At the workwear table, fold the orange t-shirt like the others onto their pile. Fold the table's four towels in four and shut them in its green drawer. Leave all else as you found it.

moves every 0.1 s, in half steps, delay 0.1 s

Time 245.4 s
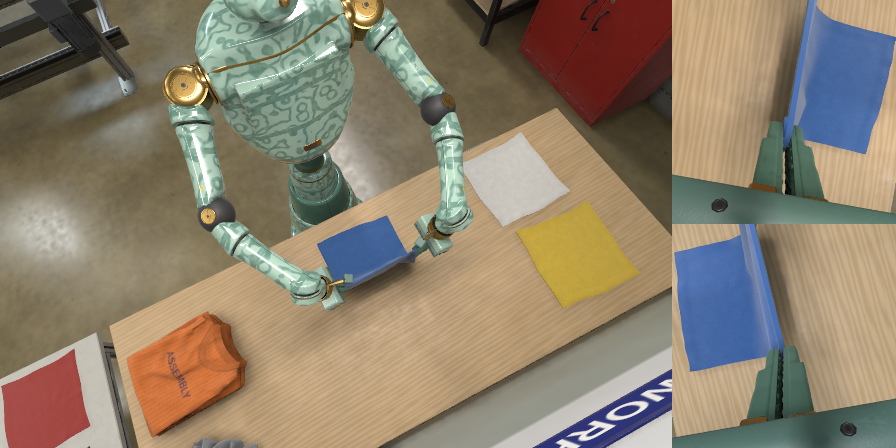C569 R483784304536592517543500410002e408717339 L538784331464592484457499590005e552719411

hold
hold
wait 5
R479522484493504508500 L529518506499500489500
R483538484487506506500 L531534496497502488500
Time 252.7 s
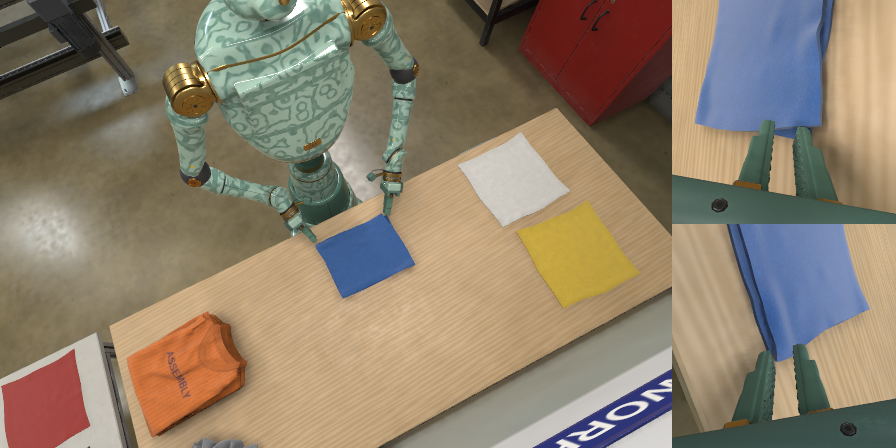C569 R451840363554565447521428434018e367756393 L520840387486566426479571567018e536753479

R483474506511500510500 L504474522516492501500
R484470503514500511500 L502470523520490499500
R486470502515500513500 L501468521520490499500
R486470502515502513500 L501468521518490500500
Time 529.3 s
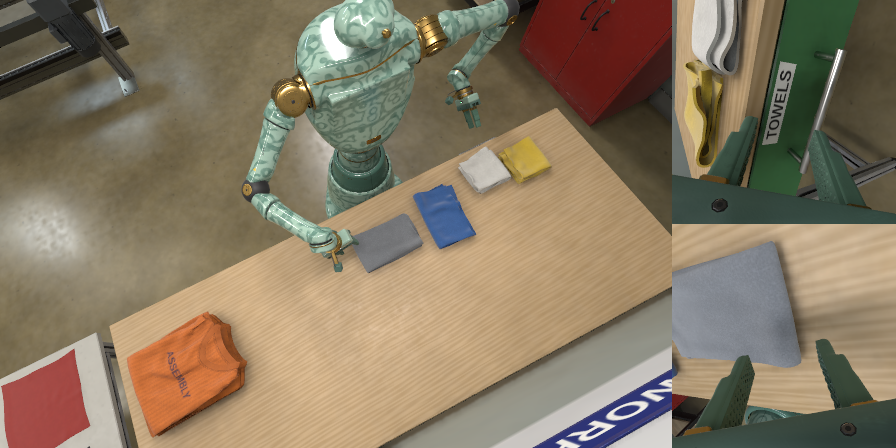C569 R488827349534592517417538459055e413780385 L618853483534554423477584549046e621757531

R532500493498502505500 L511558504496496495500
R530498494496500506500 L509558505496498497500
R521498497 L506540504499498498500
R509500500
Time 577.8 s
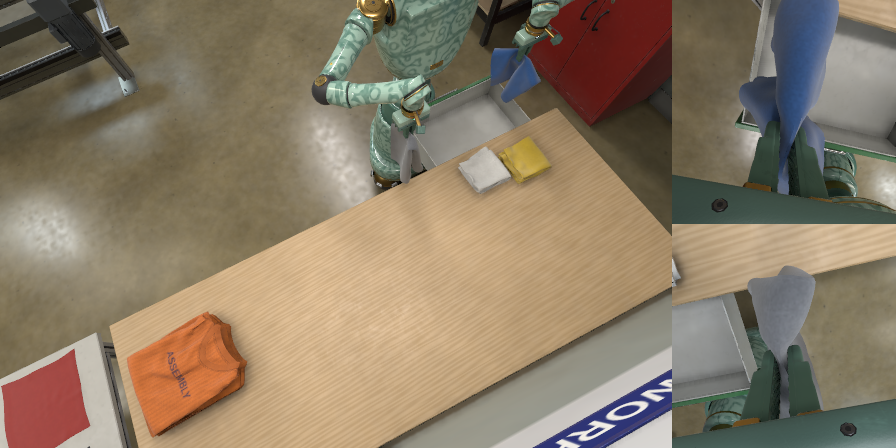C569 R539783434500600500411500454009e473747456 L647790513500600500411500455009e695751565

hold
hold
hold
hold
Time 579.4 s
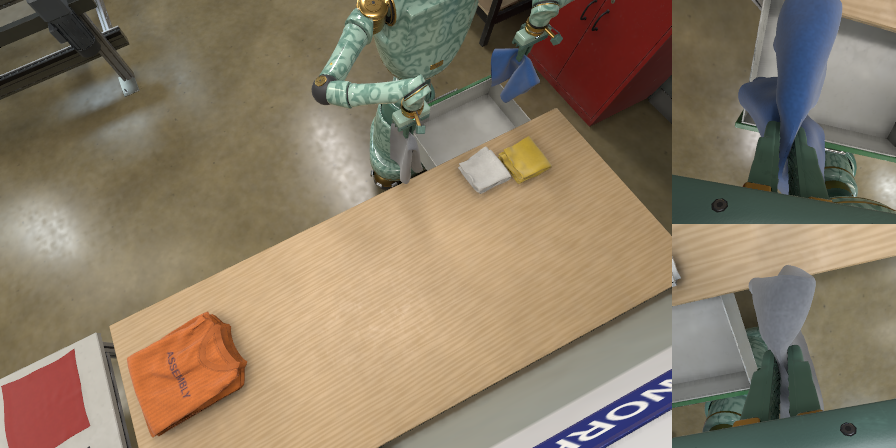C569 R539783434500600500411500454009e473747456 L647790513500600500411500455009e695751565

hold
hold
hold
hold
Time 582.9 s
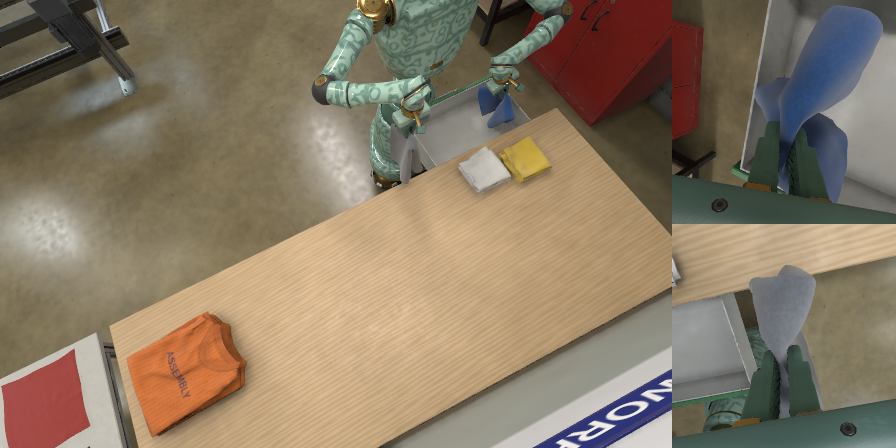C569 R539783434500600500411500454009e473747456 L646835512534593516417538459009e681776550

hold
hold
hold
hold
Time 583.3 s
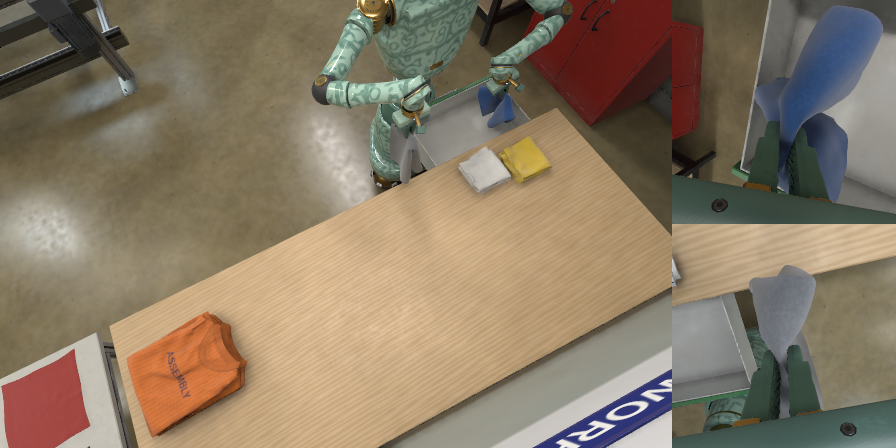C569 R539783434500600500411500454009e473747456 L646836512534593516417538459009e681776550

hold
hold
hold
hold
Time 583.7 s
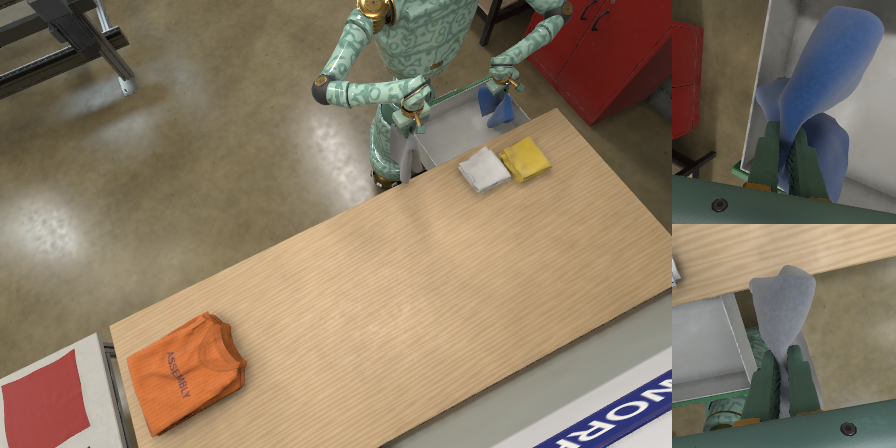C569 R539783434500600500411500454009e473747456 L646836512534593516417538459009e681776550

hold
hold
hold
hold
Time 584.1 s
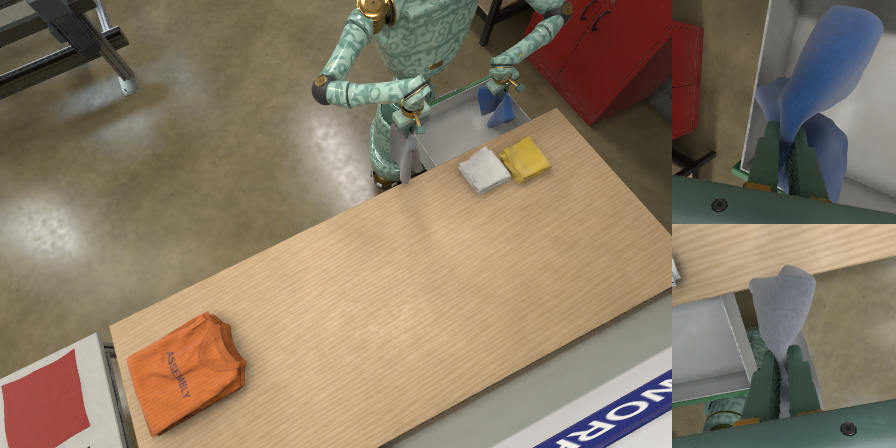C569 R539783434500600500411500454009e473747456 L646836512534593516417538459009e681776550

hold
hold
L512504506
L523508511
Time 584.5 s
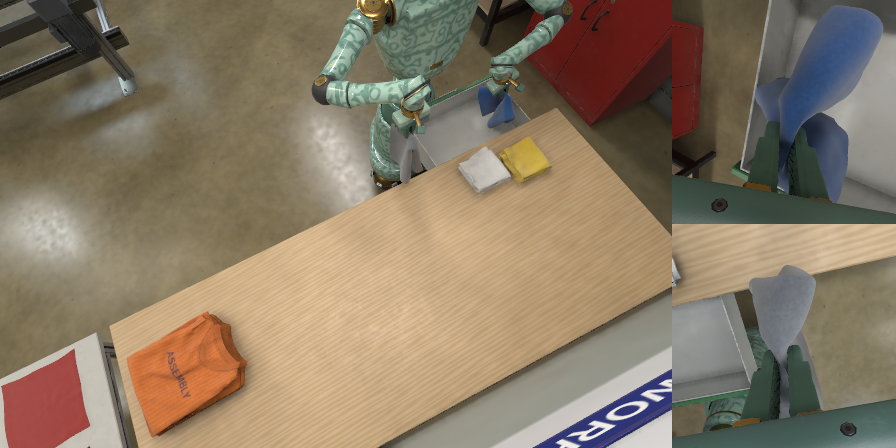C569 R539783434500600500411500454009e473747456 L646836512534593516417538460009e682777551

L527508514e508510534
L521508512e504510527
L500514500503500492500
L477518489506500486500
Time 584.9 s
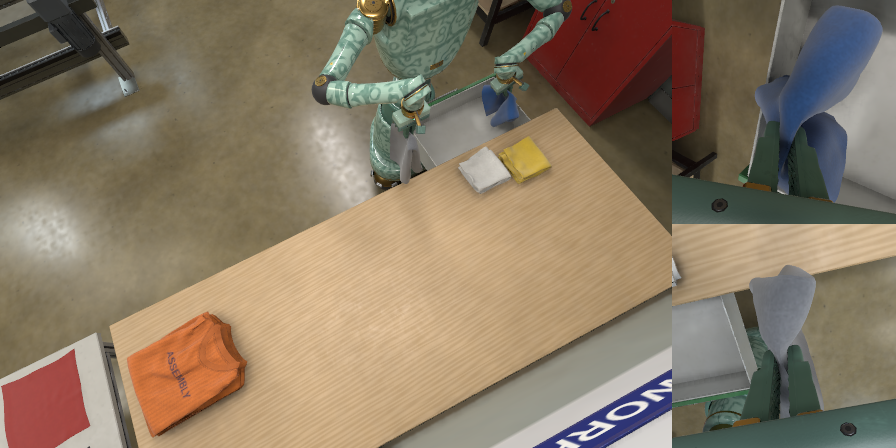C569 R539783434500600500411500454009e473747456 L651838514534592517417538459009e682779555

L464520482507500483500e468502433
L464518482506500486500e466494430
L465518483506500488500e467490432
L468520484506500488500e465490437
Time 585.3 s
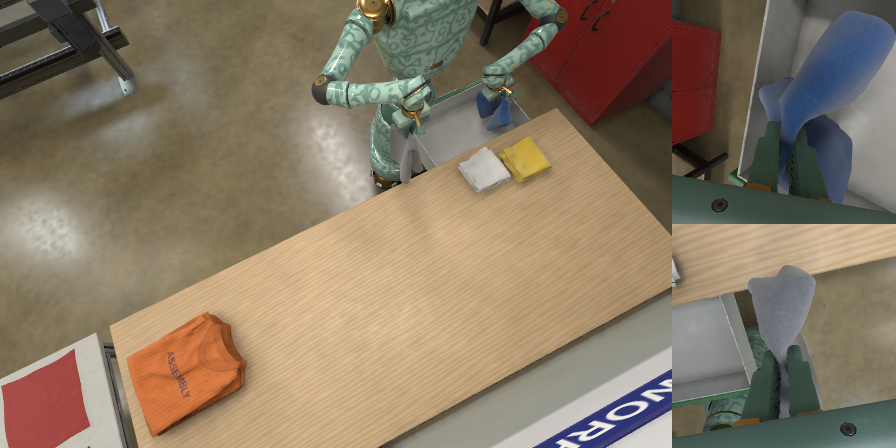C569 R539783434500600500411500454009e473747456 L643843510544587521422549462009e675778540

L470520483506500488500e460496446
L470520483506500488500e457498448
L469520486506500488500e455496448
L471518485506500488500e452500456
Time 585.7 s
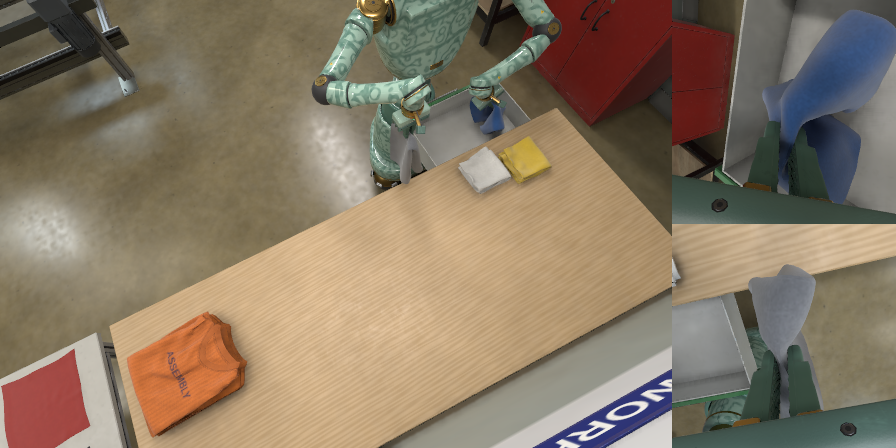C569 R539783434500600500411500454009e473747456 L637847507551582525426557464009e665778528

L471522485504500489500e451510468
L472526484504502489500
L472528484505502491500
L472528484505500491500
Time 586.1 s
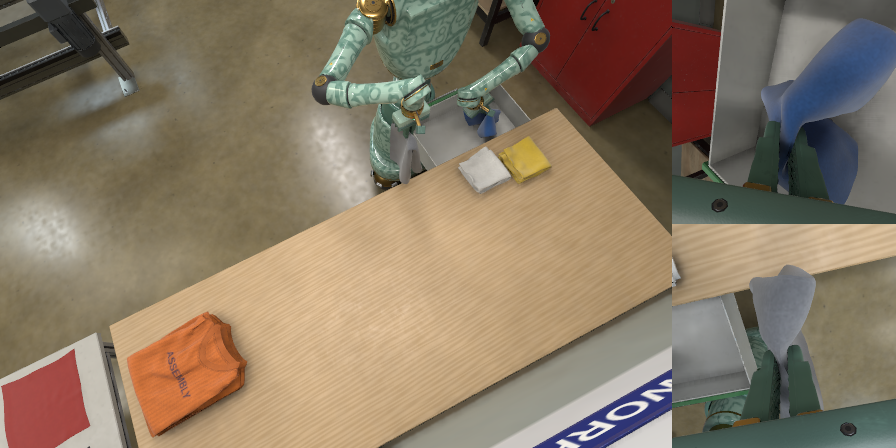C569 R539783434500600500411500454009e473747456 L630853503558577528431564467009e654781522

L473528486504500489500
L475528485504500489500
L474534484
L474538484502502495500
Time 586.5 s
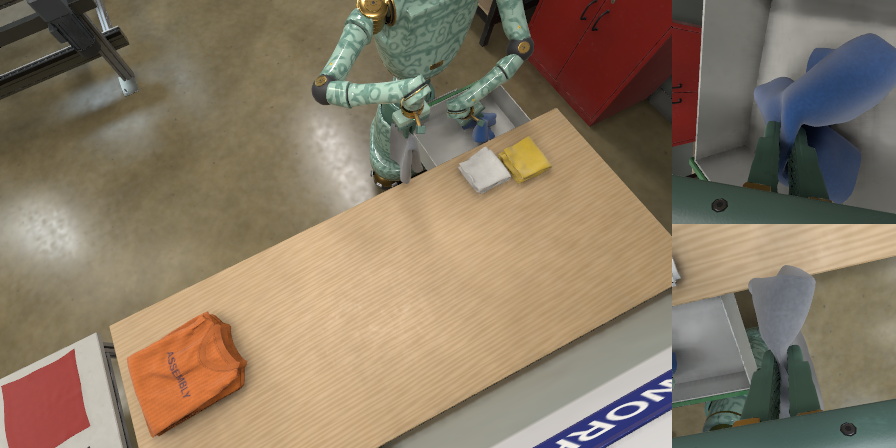C569 R539783434500600500411500454009e473747456 L625859500563571531436570468009e641786520

L472540484
L474540484501502497500
L480538487
L487536491e454522515
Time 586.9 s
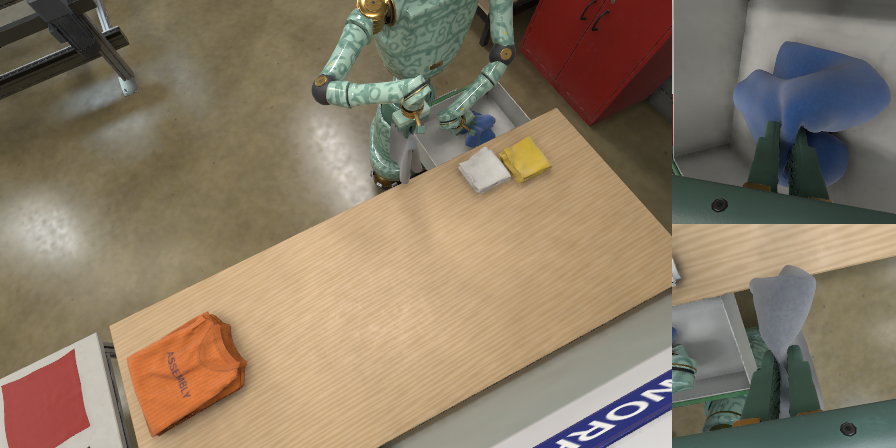C569 R539783434500600500411500454009e473747456 L619868497565569532438572470009e627791521

L490534494e458518514
L493532495e458510509
L496518495e475504503
L497506499e492500502
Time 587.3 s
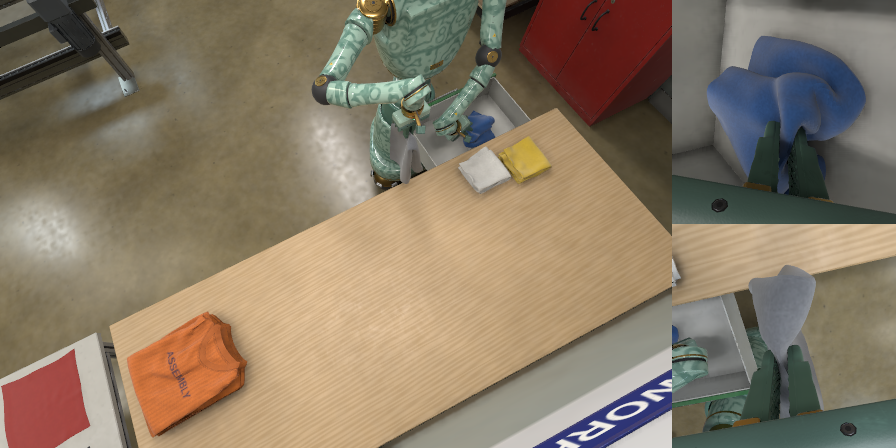C569 R539783434500600500411500454009e473747456 L618875495565569532438572470009e618794523

hold
hold
hold
hold
hold
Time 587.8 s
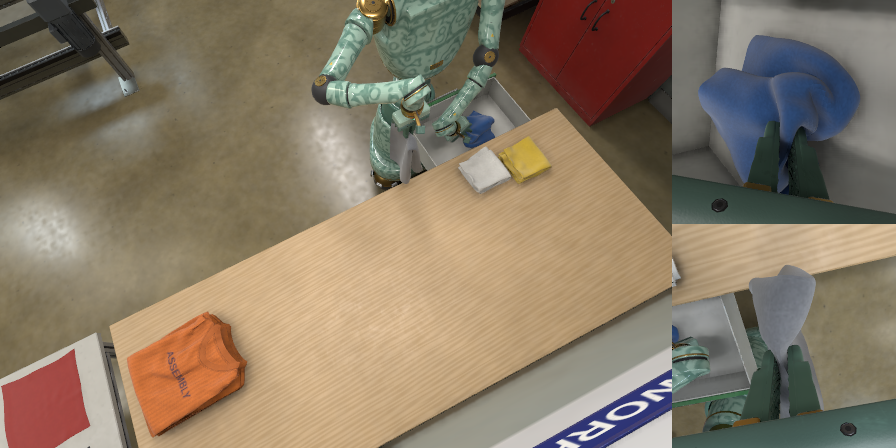C569 R539783434500600500411500454009e473747456 L617875495565569531438572470009e618794523

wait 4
L505470506497500504500
L511438513496500506500
L518424514497498508500
L519426515498498505500e582454481
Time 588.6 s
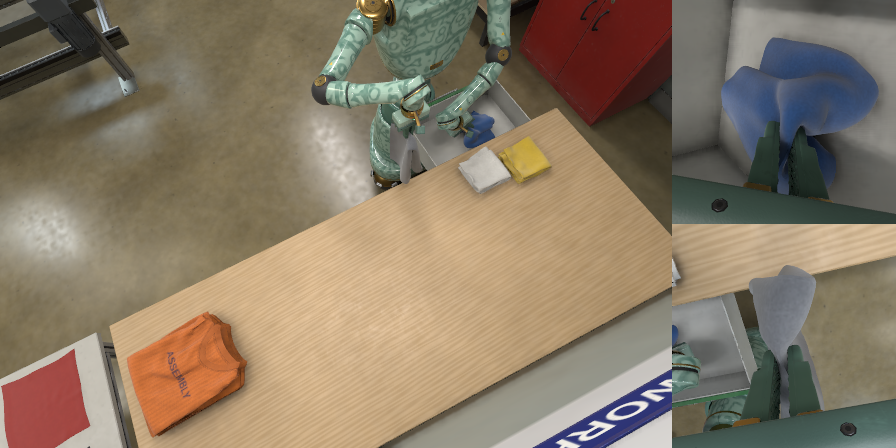C569 R539783434500600500411500454009e473747456 L619865497562573529434568468009e635791523

L522428518498498505500e576438474
L526432521499498507500e573432476
L528436522499498507500e569430482
L531436523499498507500
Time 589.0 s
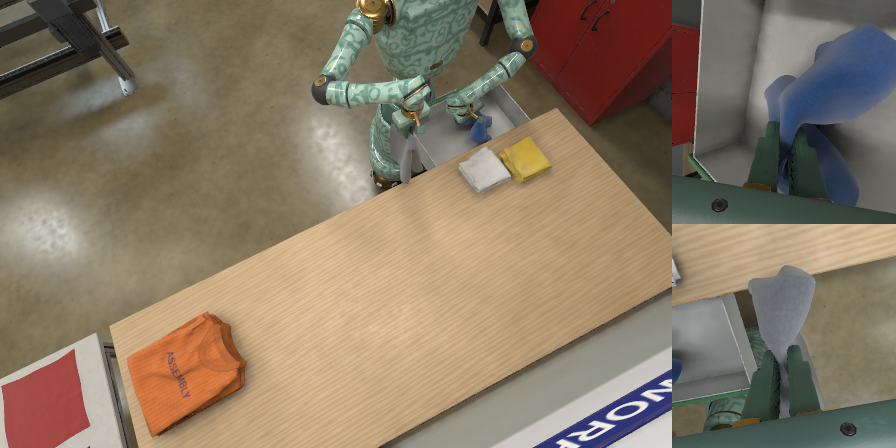C569 R539783434500600500411500454009e472747456 L624850501557577527430563466009e651777518

L530434521497498508500
L527434520497498508500
L527436520497500508500
L530438521497500508500e555452522
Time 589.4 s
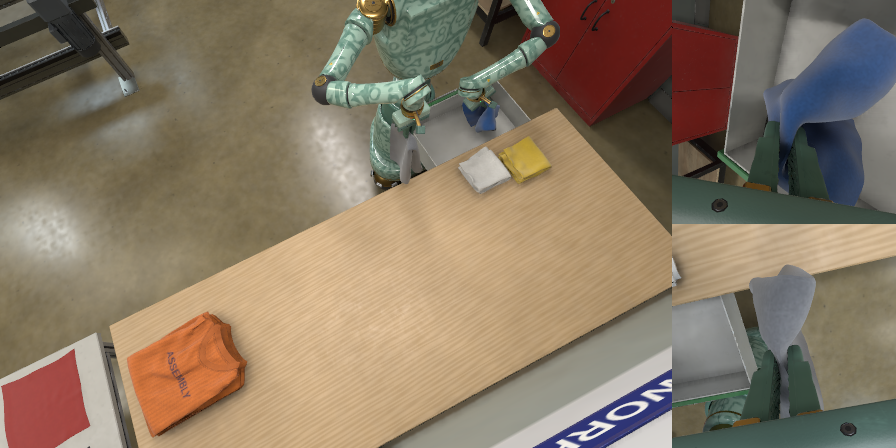C569 R539783434500600500411500454009e473747456 L631837505552582524426558464009e664765519

L537442522497498508500e558458532
L543446524497498508500e559462540
L547450524497500508500
L546450522497500508500
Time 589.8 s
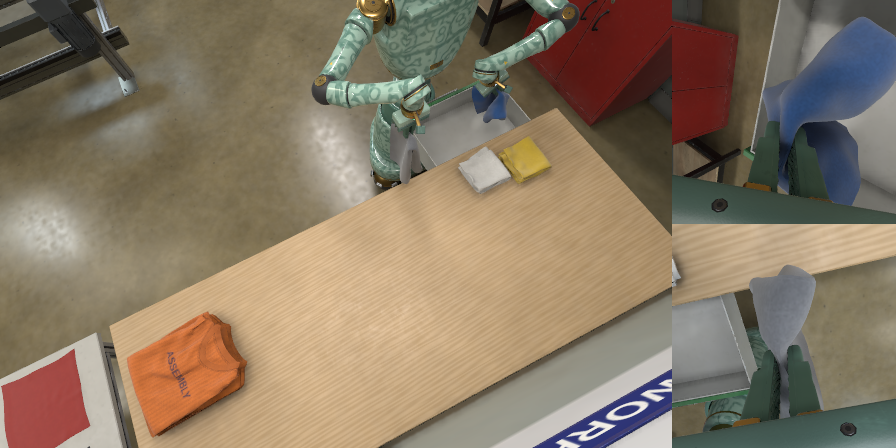C569 R539783434500600500411500454009e473747456 L640825510547585522423552463009e677757528

L544450523497500508500
L544450523496500506500
L545450525496500506500
L547454524497498508500e540476569
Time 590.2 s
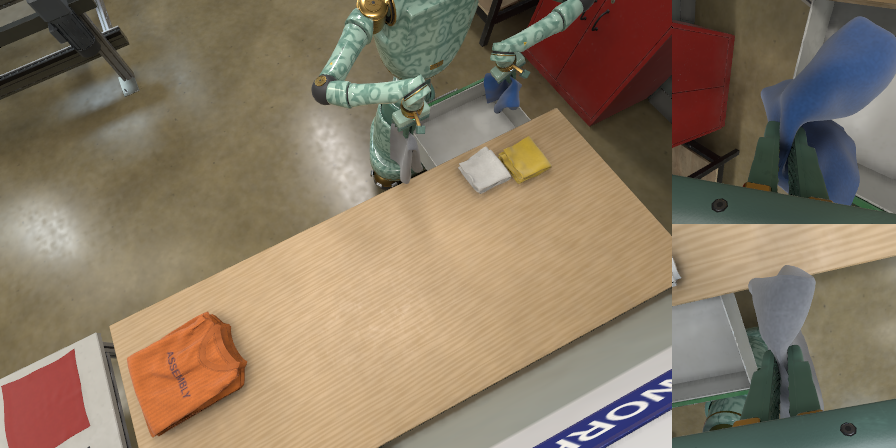C569 R539783434500600500411500454009e472747456 L650814515542589519420546462009e687748540

L550466525498498505500e538486575
L552478526499500503500e531494574
L555484527499500503500e525496575
L553484528499500503500
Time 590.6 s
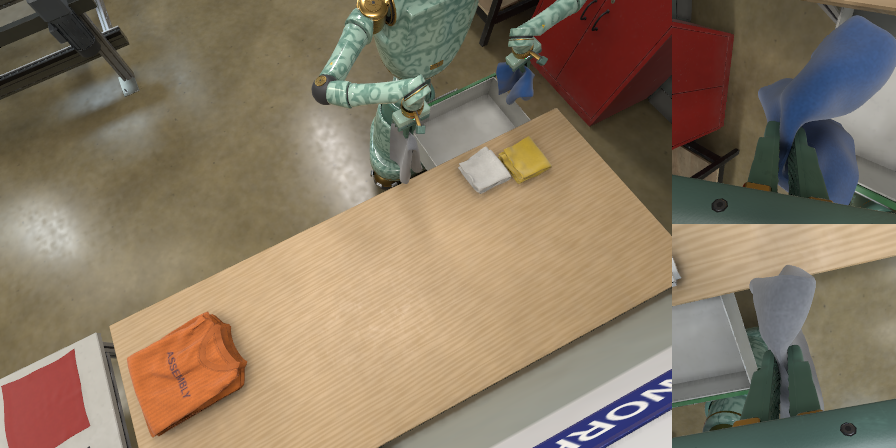C569 R539783434500600500411500454009e472747456 L661808520539590518419543461009e694747557

L553484528499500503500
L553486528
L557500530501500497500
L560514529502500495500
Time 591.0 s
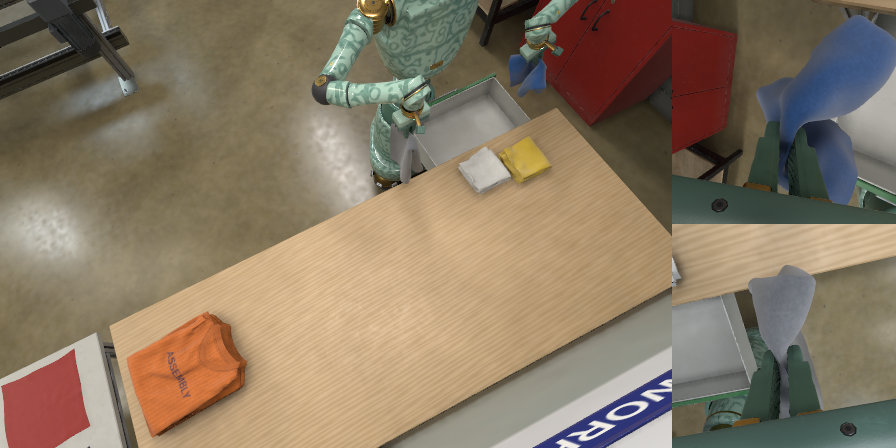C569 R539783434500600500411500454009e473747456 L674806526538591518418542461009e697745572

L560522529503500492500
L556524528505500491500
L538536519504500489500
L518548509505500487500
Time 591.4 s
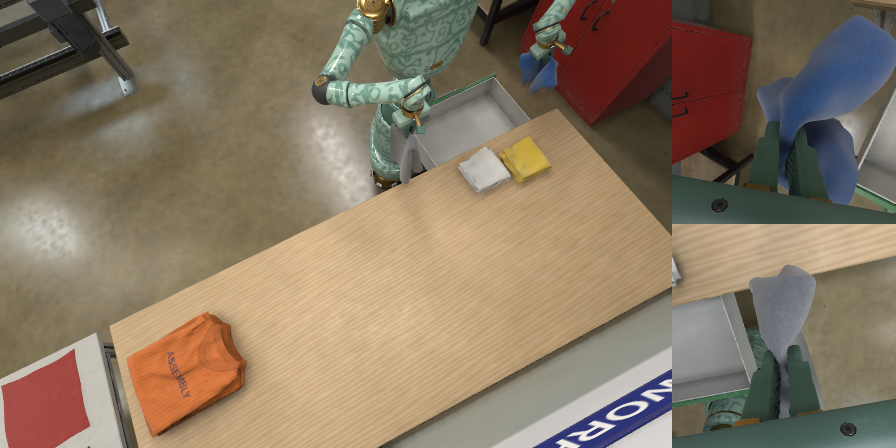C569 R539783434500600500411500454009e473747456 L685813532544587521421549462009e697748581

L506556504506500486500
L504556503506500486500
L504556505506500486500
L506550504505500487500
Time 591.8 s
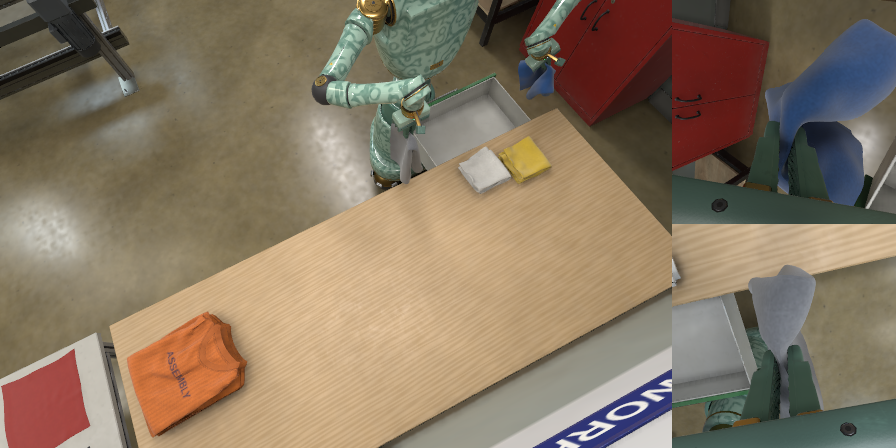C569 R539783434500600500411500454009e473747456 L687825532552581526427559464009e696755574

L504530503503502492500
hold
hold
hold
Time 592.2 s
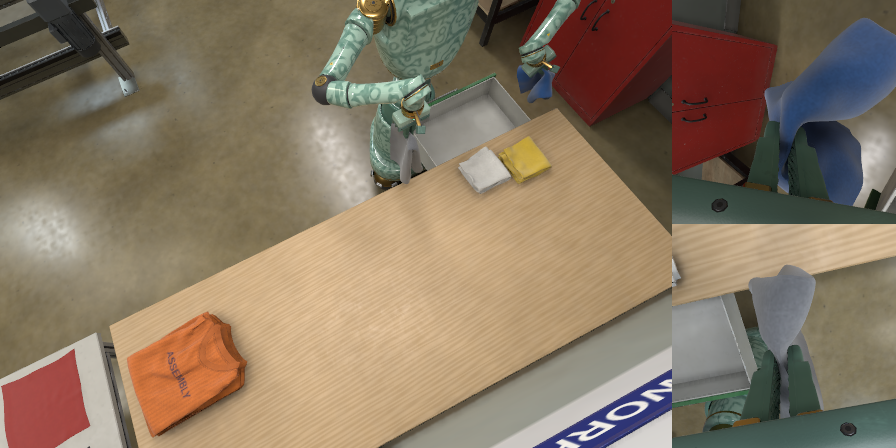C569 R539783434500600500411500454009e473747456 L687829532555579526429561466009e695757573

hold
L500500500
hold
hold
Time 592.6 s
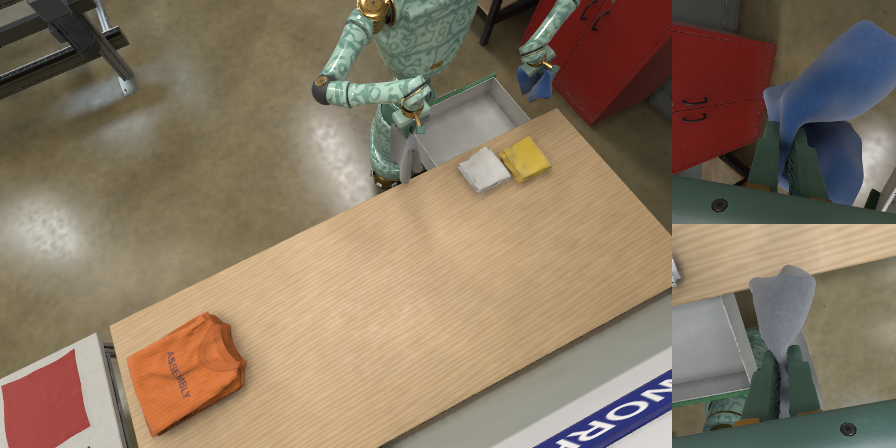C569 R539783434500600500411500454009e473747456 L687829532555579526429561466009e695757573

hold
hold
L500498500501500497500
hold
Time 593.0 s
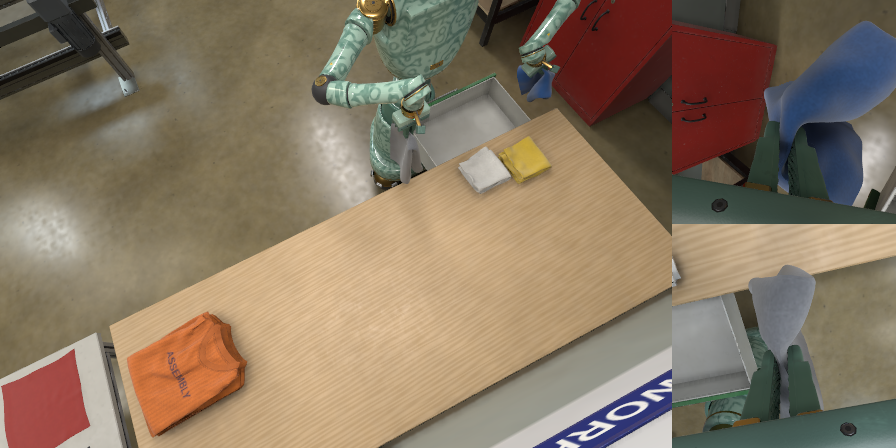C569 R539783434500600500411500454009e473747456 L687829532556579526429562466009e695757572

hold
hold
hold
hold
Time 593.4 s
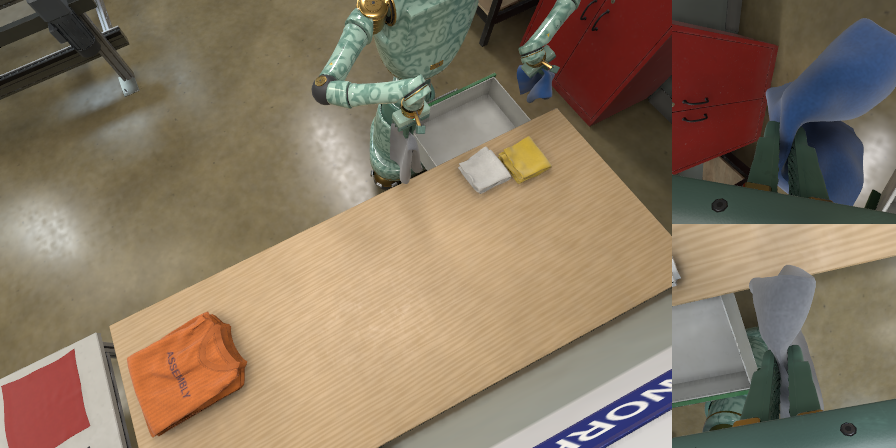C569 R539783434500600500411500454009e473747456 L687829532556579527429562466009e695757572

hold
hold
hold
hold
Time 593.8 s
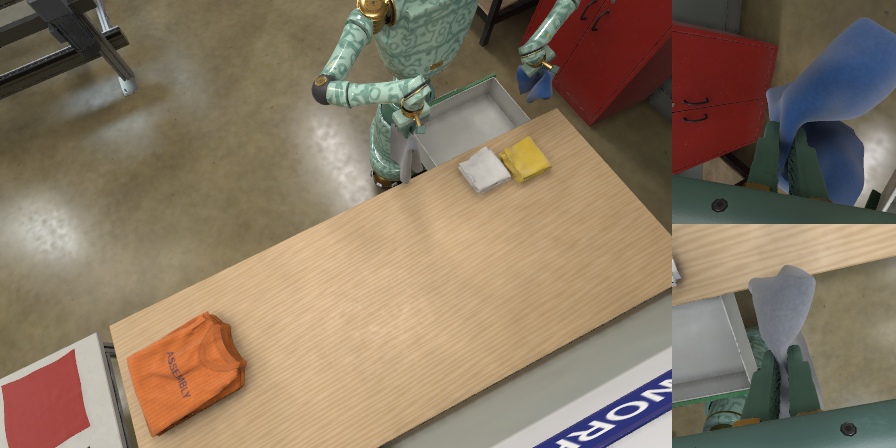C569 R539783434500600500411500454009e473747456 L687829532556579527429562466009e695757572

hold
hold
hold
hold
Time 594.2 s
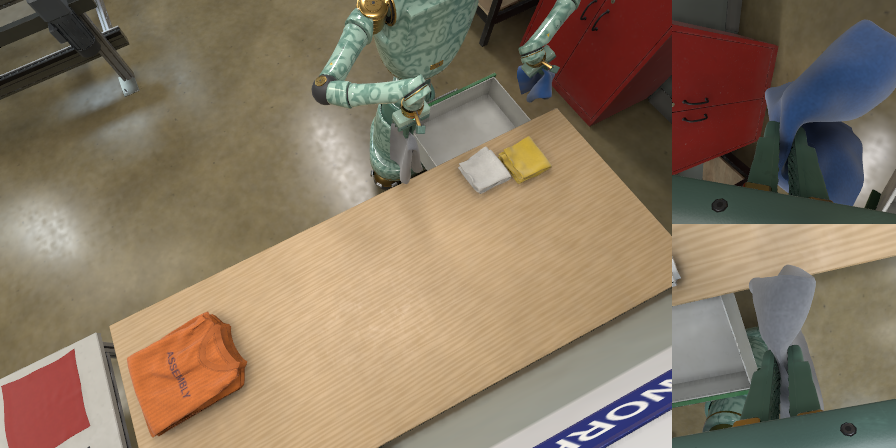C569 R539783434500600500411500454009e473747456 L687829532556579527429562466009e695757572

hold
hold
hold
hold
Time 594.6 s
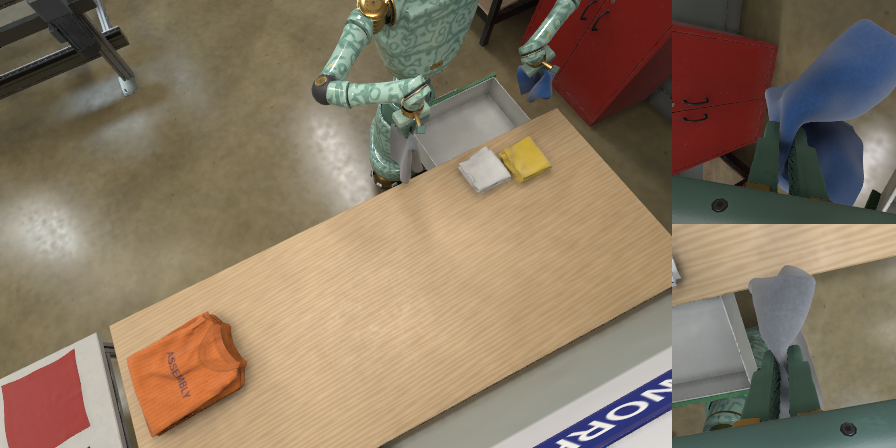C569 R539783434500600500411500454009e473747456 L687829532556579527429562466009e695757572

hold
hold
hold
hold
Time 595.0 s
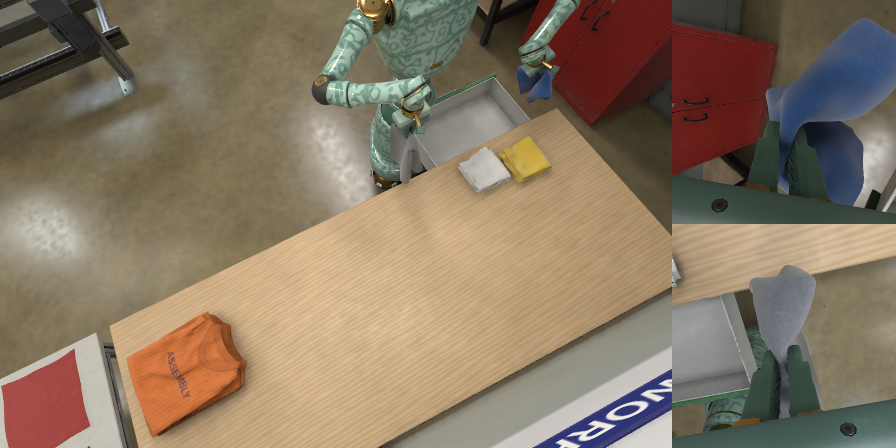C569 R539783434500600500411500454009e473747456 L687829532556579527429562466009e695757572

hold
hold
hold
hold
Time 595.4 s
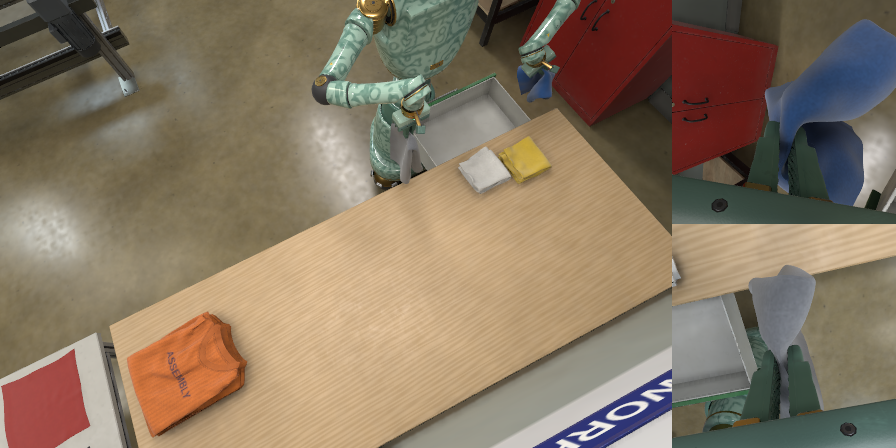C569 R539783434500600500411500454009e473747456 L687829532556579527429562466009e695757572

hold
hold
hold
hold
hold
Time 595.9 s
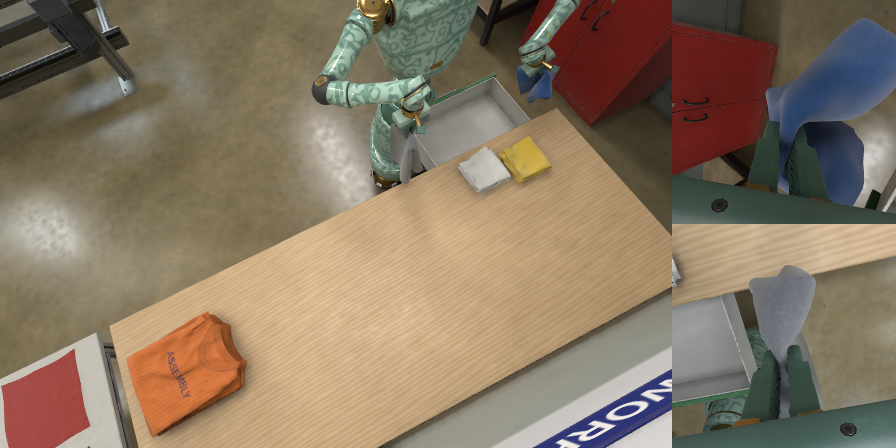C569 R539783434500600500411500454009e473747456 L687829532556579527429562466009e695757572

hold
hold
hold
hold
hold
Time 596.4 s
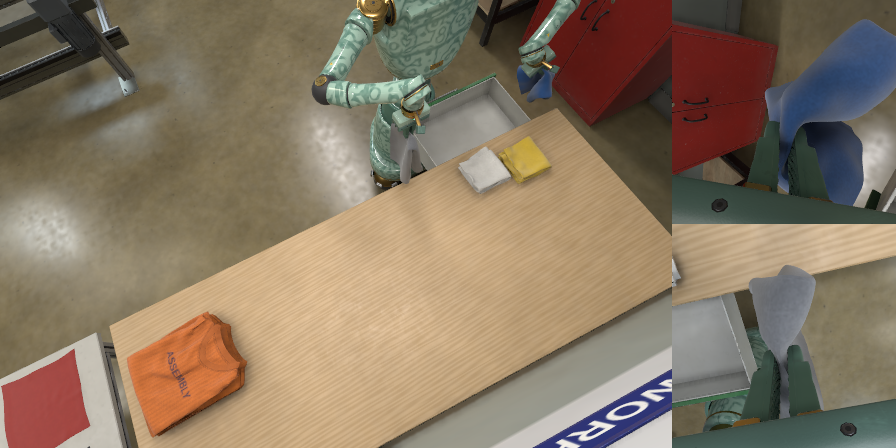C569 R539783434500600500411500454009e473747456 L687829532556579527429562466009e695757572

R526504521
R550508540
R563510547 L501500502
R563510547500502500500
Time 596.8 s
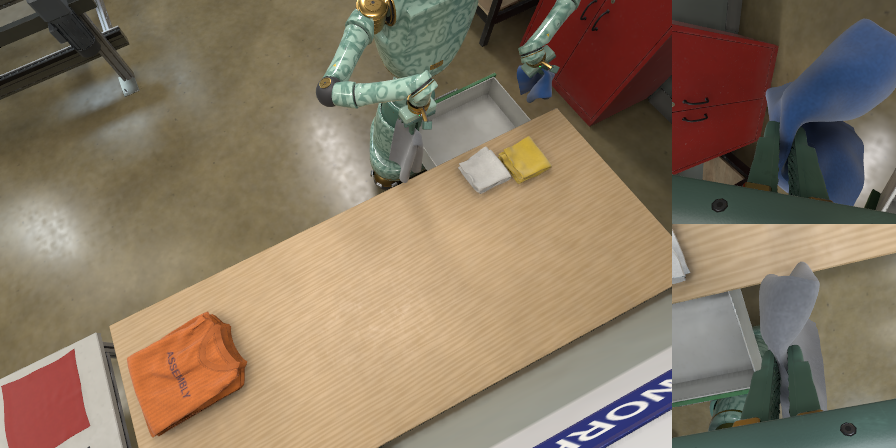C569 R548785441499600500411499454009e479747453 L687829532556579527429562466009e695757572

R560510546
R560510546e556510482
R563510547
R563510547
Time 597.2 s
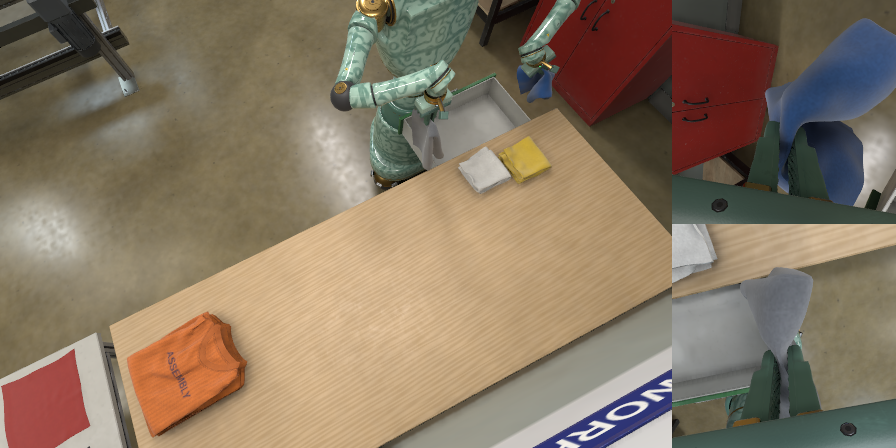C569 R561787451499600500410500455009e491748449 L687829532556579527429562466009e695757572

R560508546499502498500
R558510547
R558512541e564512494
R558512537e565514497
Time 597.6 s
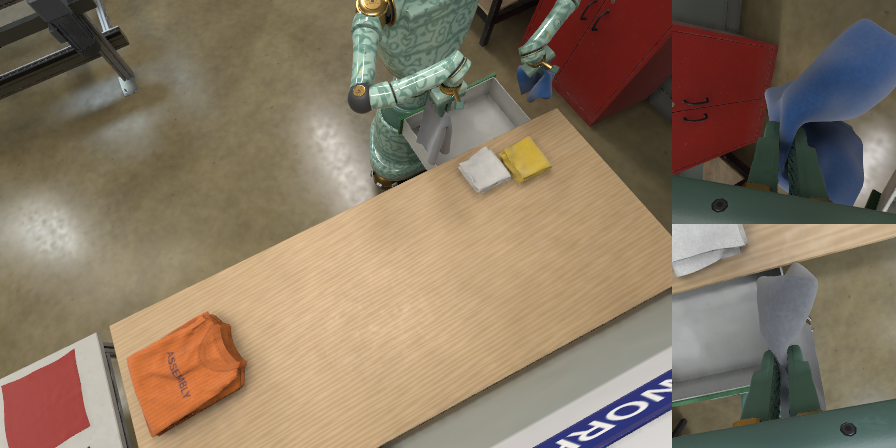C569 R574790461500600500410500456009e505749447 L687829532556579527429562466009e695757572

R556514533e563512501
R554514534e562510504
R555514536
R555514536
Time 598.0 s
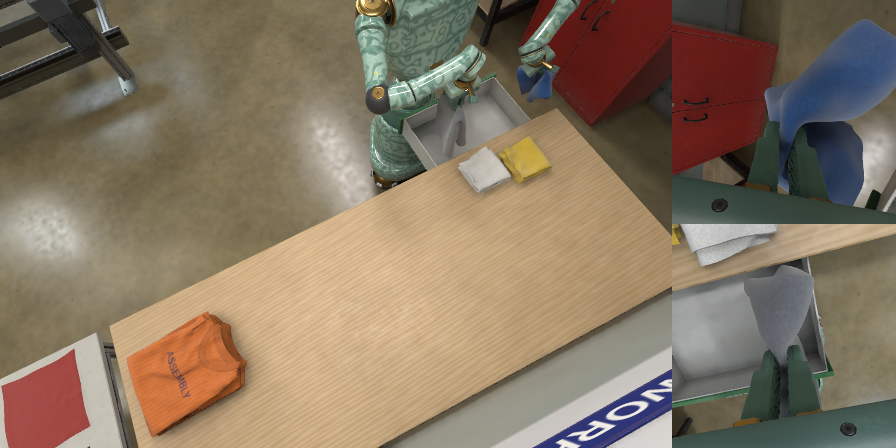C569 R587793468500600500410500456009e519751447 L687829532556579527429562466009e695757572

R556514533
R556514533e560514513
R554514534e560516518
R554514534e559512520
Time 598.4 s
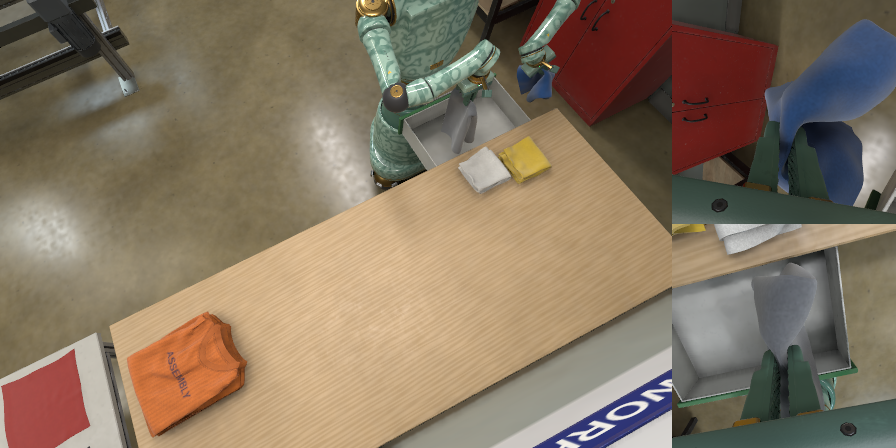C569 R599797475500600500410500456009e532754450 L687829532556579527429562466009e695757572

R555512536e560508522
R554516534e556512524
R554524529e549522527
R552532526501500497500
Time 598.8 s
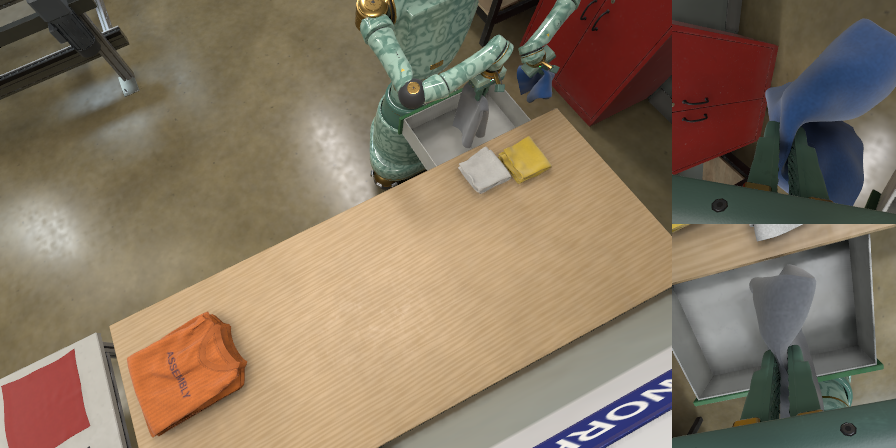C569 R611801482500600500410500456009e544757456 L687829532556579527429562466009e695757572

R550534525502500495500
R550536525502500495500
R550536525502500495500
R550536525501500493500
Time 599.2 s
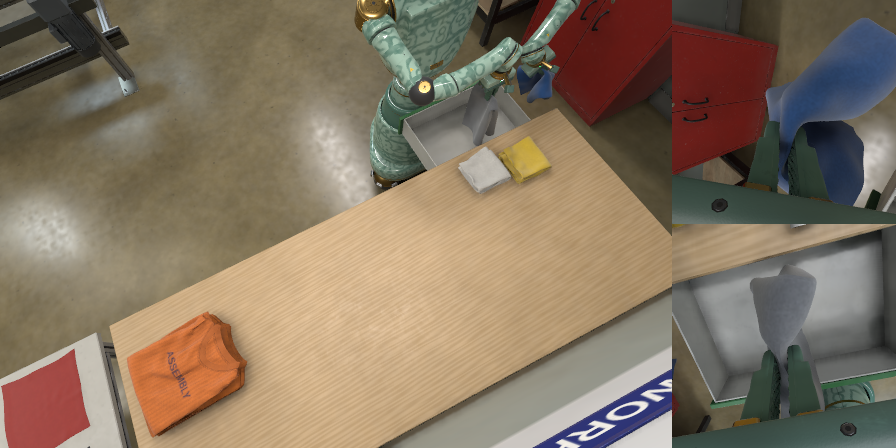C569 R622809488502600502410503457009e553763463 L687829532556579527429562466009e695757572

R550536525e531536541
R546534522502500495500
R529520515
hold
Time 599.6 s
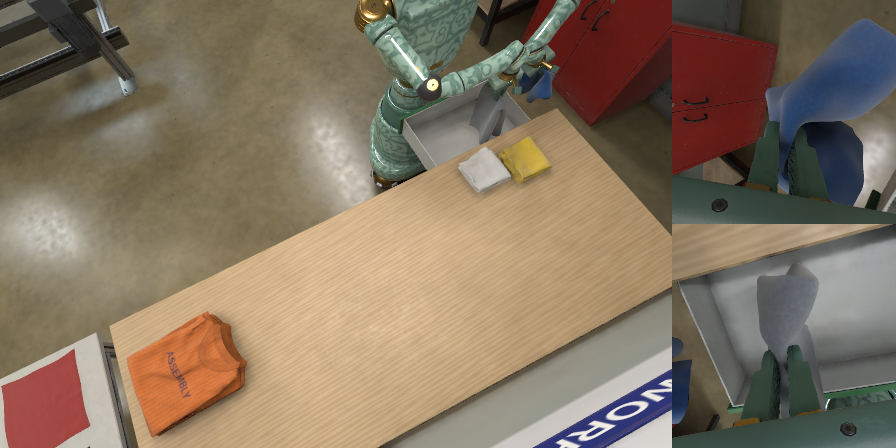C569 R632815492505600503410506457009e559769471 L687829532556579527429562466009e695757572

hold
hold
R505514502501500497500
R512528506502500495500
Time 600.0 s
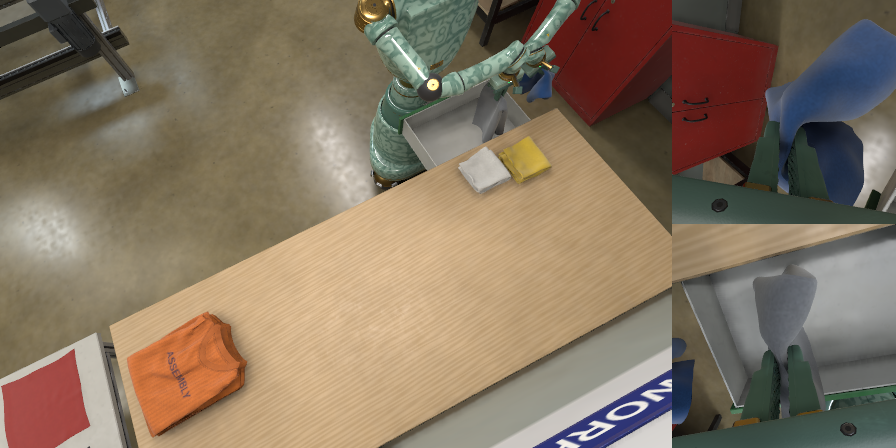C569 R632817492506600503410507457009e559770471 L687829532556579527429562466009e695757572

R512532507503500492500
R512530507503500492500
R512532507502500495500
R510530506502498495500
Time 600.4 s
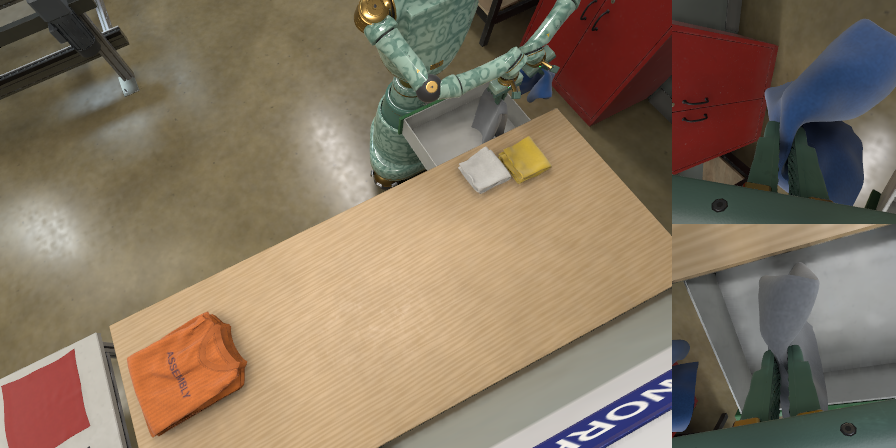C569 R635824494510599505410512457009e559775474 L687829532556579527429562466009e695757572

R495524498503500492500
R477516489504500489500
R468514484506500488500
R468514484506500490500
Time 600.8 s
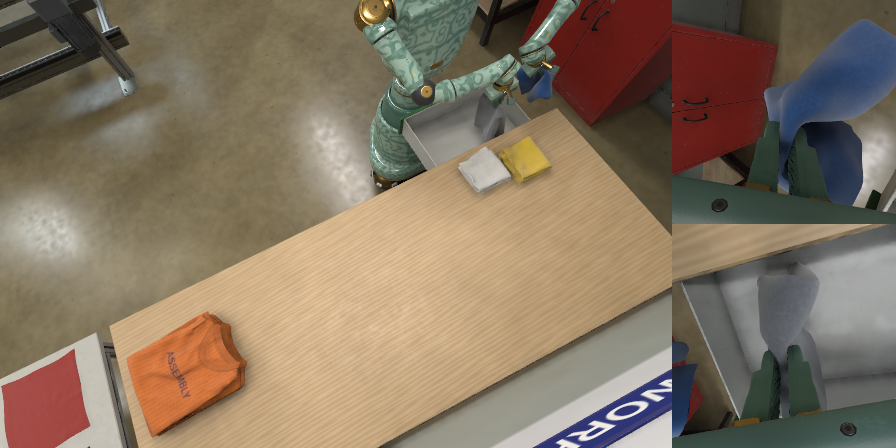C569 R632828492517598508412518457009e552780472 L687829532556579527429562466009e695757572

R469514486505500493500
R469514486503500492500
R470516488503500492500
R470516488505500491500
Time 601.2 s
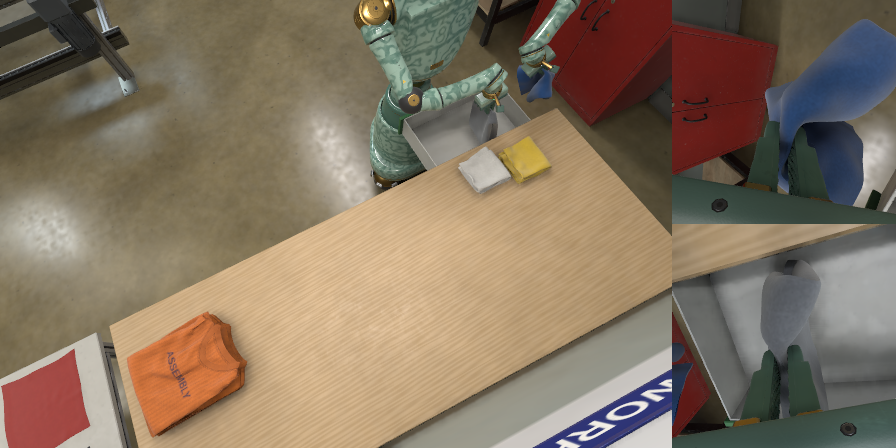C569 R625832489522597510413525458009e542784469 L687829532556579527429562466009e695757572

R472518487505498493500
R472518487504500494500
R472518487504500494500
R472516487503500492500
